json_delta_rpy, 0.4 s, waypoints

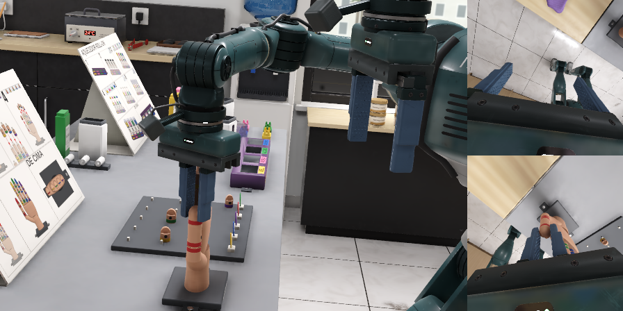R 525 67 159, 0 0 -100, 70 -71 0, 19. L 379 340 331, 0 0 -100, 0 -100 0, 110. Base. Camera 684 1033 512, -20 -94 -27, -98 19 7

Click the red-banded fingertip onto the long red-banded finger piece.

{"right": {"position": {"x": 0.0, "y": -0.1, "z": 0.1}, "rotation": {"roll": 0.0, "pitch": 0.1, "yaw": 0.0}, "grip": 0.00}, "left": {"position": {"x": 0.2, "y": -0.2, "z": 0.5}}}
